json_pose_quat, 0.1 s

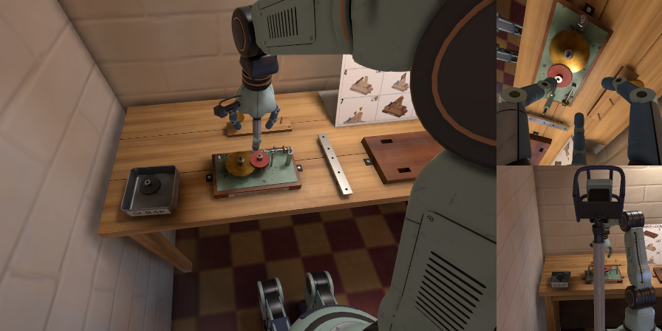R 443 130 139, 1 1 -100, 100 -8 1, 76, tips 0 -46 147, 40 24 146, -39 23 147. Base. Camera 51 200 575, 55 -8 -83, -14 -99 0
{"arm": {"position": [0.443, 0.130, 0.139], "rotation": [0.000, -0.734, -0.679, -0.006], "gripper": 0.076, "thumb": [0.000, -0.046, 0.147], "index": [0.040, 0.024, 0.146], "middle": [-0.039, 0.023, 0.147]}, "base": [0.000, 0.000, 0.000]}

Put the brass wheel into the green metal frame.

{"arm": {"position": [0.491, 0.140, 0.138], "rotation": [0.000, -0.761, -0.649, -0.005], "index": [0.041, 0.024, 0.146], "middle": [-0.040, 0.023, 0.147]}}
